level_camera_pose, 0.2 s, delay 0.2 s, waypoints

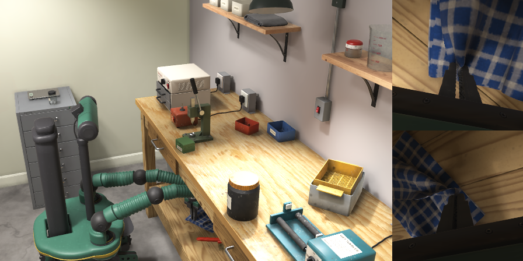R 136 1605 2220, 23 90 36, 31 29 -91, 3. L -10 1674 2304, 2 100 3, 76 1 -65, 8. Base. Camera 1964, 0 42 91, 100 0 0
R534901805523590536531529409003 L498918826502600503576501435008 B500500500

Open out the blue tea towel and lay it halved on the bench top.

R534901805523590536531529409005 L497911824507600502576496435009
